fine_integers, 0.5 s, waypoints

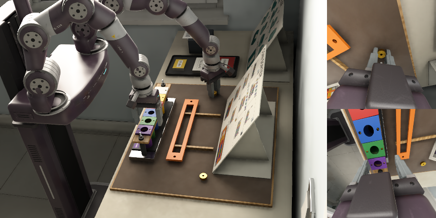R 360 -95 141, 0 -2 -100, 100 0 0, 74. L 536 248 27, 0 0 -100, 60 80 0, 23. Base. Camera 804 -1191 1071, -26 75 -60, 96 24 -12
35966,-9518,14084,22053,22142,-239,7445,53587,24807,2696,-9952,-29775,-19,2292,0,0,0

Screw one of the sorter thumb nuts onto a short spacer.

43479,-1423,13251,22082,22166,-214,7445,53636,24814,2666,-9949,-29782,-23,1311,-6,4,-1
